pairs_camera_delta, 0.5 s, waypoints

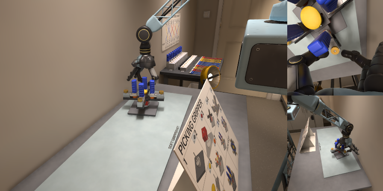R 15 -68 1035, 3 90 43, -71 -28 65, 32, tips 0 -29 158, 30 122 160, 0 27 160, -30 124 158. Camera 505, -4 -90 -43

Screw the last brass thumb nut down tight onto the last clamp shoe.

position x=+0 y=+1 z=-1 rotation rx=-1.0 ry=-23.9 rz=-11.3 grip=-8 thumb thumb_x=+0 thumb_y=+5 thumb_z=+0 index index_x=+0 index_y=+3 index_z=-3 middle middle_x=+0 middle_y=-5 middle_z=-1 ring ring_x=+0 ring_y=+0 ring_z=+0
